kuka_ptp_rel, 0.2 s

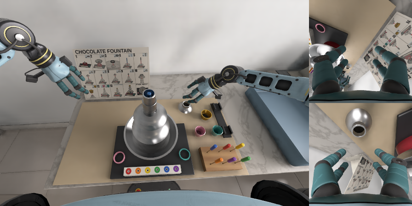R joints 92 59 -114 94 -65 39 48, 542 -210 139, 27 51 -82, -88 48 1, 64, tips 19 -40 131, 19 40 131, -19 40 131, -19 -40 132. L joints 82 68 -71 104 -83 89 61, 483 279 279, 11 -23 -97, 91 42 0, 65, tips 18 40 131, 19 -41 131, -19 -40 131, -19 40 131. Torso joints 731. Base. Head -3 54. Camera 127 -3 642, 59 -3 -81, -5 -100 0

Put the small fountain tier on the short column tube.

R: PTP_REL {A1 -2.87, A2 -1.13, A3 0.17, A4 -2.11, A5 0.55, A6 -2.22, A7 -1.41}
R: GRIP(64.4)
